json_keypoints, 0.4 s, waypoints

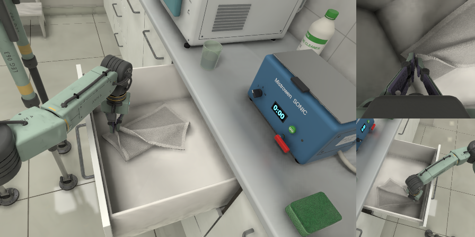R 312 410 692, 0 -6 -100, 34 94 -6, 4. Camera 859 340 1380, -58 33 -75, 34 93 14
{"arm": {"points": [311.4, 417.7, 811.8, 307.5, 398.6, 692.8, 315.7, 421.4, 691.4]}}

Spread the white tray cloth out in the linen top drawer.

{"arm": {"points": [299.7, 401.8, 775.8, 300.3, 373.5, 657.9, 298.3, 407.8, 654.8]}}
